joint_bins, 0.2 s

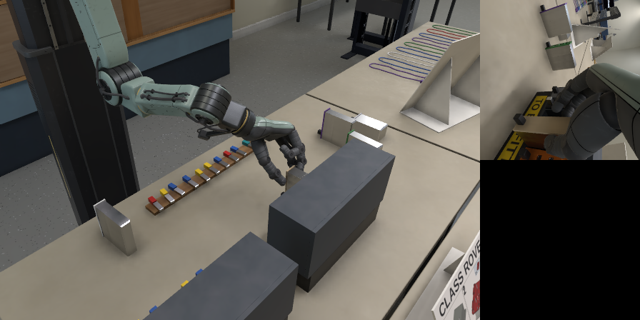R joints -6 10 97 39 -74 -102, 635 184 159, 60 7 -80, -10 100 1, 38, tips 19 27 148, 30 84 150, 8 85 150, -14 48 79. Torso joints 767. Base. Camera 1099 -402 754, -59 54 -60, 68 73 0

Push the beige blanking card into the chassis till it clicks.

130 118 134 128 133 123 85 128 128 128 128 128 128 128 128 128 128 128 128 128 128 128 128
